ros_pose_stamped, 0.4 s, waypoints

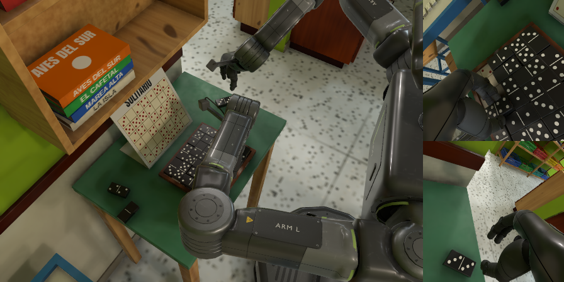R 510 -279 67, 0 0 -100, 61 -79 0, 36, tips 15 21 124, 23 72 126, 6 72 125, -10 40 66, -21 39 59. L 430 8 31, -7 -28 -96, -23 -93 29, 23, tips 15 -27 124, 24 -65 125, 6 -65 125, -10 -42 56, -22 -42 51. Base. Camera 301 473 877, 19 -53 -83, -94 -34 0
right_pose: {position: {x: 0.5097, y: -0.2794, z: 0.0671}, orientation: {x: -0.947, y: -0.322, z: 0.001, w: 0.002}}
right_gripper: {position: 0.0364}
right_thumb: {thumb_x: 0.0146, thumb_y: 0.0208, thumb_z: 0.1242}
right_index: {index_x: 0.0235, index_y: 0.0723, index_z: 0.1255}
right_middle: {middle_x: 0.0062, middle_y: 0.0722, middle_z: 0.1249}
right_ring: {ring_x: -0.0097, ring_y: 0.0403, ring_z: 0.0661}
right_little: {little_x: -0.0211, little_y: 0.0390, little_z: 0.0593}
left_pose: {position: {x: 0.4299, y: 0.0079, z: 0.0310}, orientation: {x: 0.982, y: -0.121, z: -0.019, w: 0.146}}
left_gripper: {position: 0.0232}
left_thumb: {thumb_x: 0.0152, thumb_y: -0.0268, thumb_z: 0.1243}
left_index: {index_x: 0.0236, index_y: -0.0651, index_z: 0.1253}
left_middle: {middle_x: 0.0064, middle_y: -0.0649, middle_z: 0.1254}
left_ring: {ring_x: -0.0103, ring_y: -0.0421, ring_z: 0.0561}
left_little: {little_x: -0.0217, little_y: -0.0417, little_z: 0.0513}
base: {forward: 0.0000, left: 0.0000, turn_left: 0.000}

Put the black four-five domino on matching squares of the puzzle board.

right_pose: {position: {x: 0.5097, y: -0.2795, z: 0.0669}, orientation: {x: -0.947, y: -0.322, z: 0.001, w: 0.002}}
right_thumb: {thumb_x: 0.0147, thumb_y: 0.0203, thumb_z: 0.1243}
right_index: {index_x: 0.0244, index_y: 0.0721, index_z: 0.1255}
right_middle: {middle_x: 0.0062, middle_y: 0.0723, middle_z: 0.1248}
right_ring: {ring_x: -0.0098, ring_y: 0.0404, ring_z: 0.0662}
right_little: {little_x: -0.0208, little_y: 0.0390, little_z: 0.0593}
left_pose: {position: {x: 0.4301, y: 0.0073, z: 0.0296}, orientation: {x: 0.983, y: -0.116, z: -0.019, w: 0.143}}
left_gripper: {position: 0.0086}
left_thumb: {thumb_x: 0.0162, thumb_y: -0.0348, thumb_z: 0.1223}
left_index: {index_x: 0.0236, index_y: -0.0621, index_z: 0.1243}
left_middle: {middle_x: 0.0064, middle_y: -0.0599, middle_z: 0.1234}
left_ring: {ring_x: -0.0106, ring_y: -0.0424, ring_z: 0.0558}
left_little: {little_x: -0.0213, little_y: -0.0417, little_z: 0.0513}
base: {forward: 0.0001, left: 0.0001, turn_left: 0.000}
